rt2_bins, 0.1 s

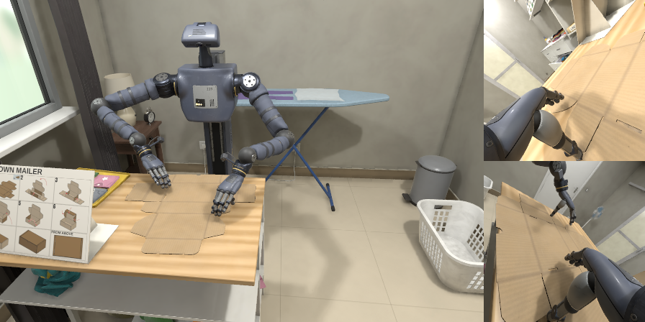R 477 -142 25, 16 18 -97, 63 74 24, 96, tips 13 -13 122, 21 106 124, 4 106 125, -13 107 122, -28 105 102. L 637 169 25, 20 -12 -97, -86 46 -23, 96, tips 15 13 123, 21 -106 124, 4 -106 125, -13 -107 122, -28 -104 102. Base. Camera 1597 385 745, -87 -13 -47, -12 99 -3

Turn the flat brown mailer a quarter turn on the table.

0 127 128 128 128 128 129 0 128 128 128 128 128 128 128 128 128 128 128 128 128 128 128 129 128 128 128 128 128 0 128 128 128 128 128 128 128 128 128 128 128 128 128 128 128 128 128 128
